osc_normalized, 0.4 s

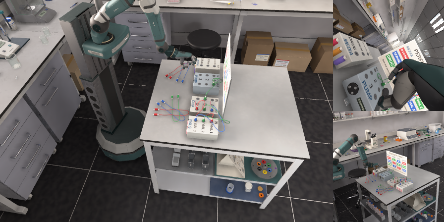R 606 144 168, 47 -11 -87, 78 52 35, 17, tips 17 23 107, 17 67 108, 6 43 74. Base. Camera 1009 -1028 1173, -30 58 -76, 91 41 -5

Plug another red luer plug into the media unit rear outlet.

[-0.359, -0.028, -0.016, 0.357, 0.152, -0.224, 0.74, -0.001, 0.022, -0.001, 0.002, -0.009, -0.003, 0.000, 0.000, 0.000, 0.000, 0.000, 0.000]
